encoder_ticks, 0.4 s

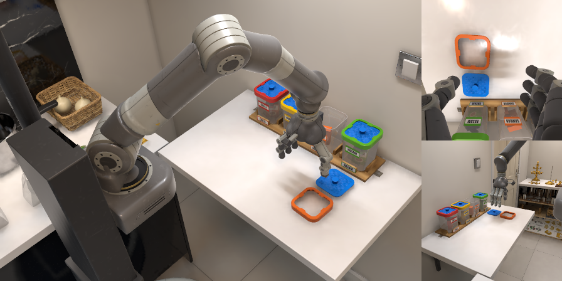R joints 51 43 34 105 -47 49 -97, 546 -224 145, 0 0 -100, 6 100 0, 122, tips 0 -74 176, 30 72 179, 0 72 178, -30 72 178. Torso joints 908. Camera -301 -829 1193, 46 58 -67, 71 -70 -11
2633,2542,2434,3247,1509,2604,940,122,0,-74,176,30,72,179,0,72,178,-30,72,178,908

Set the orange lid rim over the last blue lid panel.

2676,2607,2378,3252,1483,2515,929,123,0,-74,176,30,72,178,0,72,178,-30,72,179,908
